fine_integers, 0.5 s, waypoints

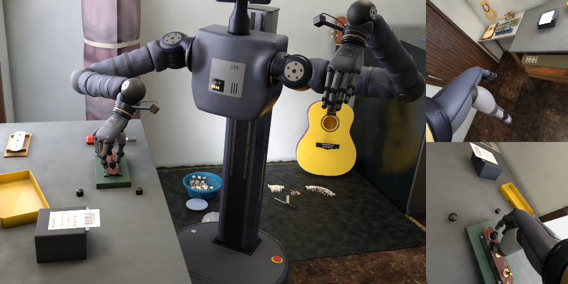R 505 -177 62, 0 0 -100, 98 -17 0, 20, tips 15 23 124, 15 71 125, 7 44 74, -10 41 66, -22 39 59. L 374 410 346, 0 0 -100, -100 0 0, 96, tips 15 12 123, 21 -106 124, 4 -106 125, -13 -107 122, -28 -104 102. Camera 1607 669 740, -83 -39 -40, -45 89 6
50541,-17674,6163,24055,20181,-26,1960,1486,2281,12430,1501,7103,12536,669,4379,7410,-1023,4056,6628,-2154,3926,5926,37419,41024,34571,22209,-22209,-6,9600,1502,1198,12309,2111,-10566,12424,401,-10620,12530,-1256,-10690,12154,-2816,-10437,10222

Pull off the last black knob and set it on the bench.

50517,-17673,6248,24056,20175,-23,702,1493,3050,12428,1511,6126,12544,666,4381,7374,-1027,4065,6605,-2110,3891,5897,37429,41018,34562,22210,-22206,-3,9600,1502,1198,12309,2111,-10566,12424,401,-10620,12530,-1255,-10690,12154,-2816,-10436,10222
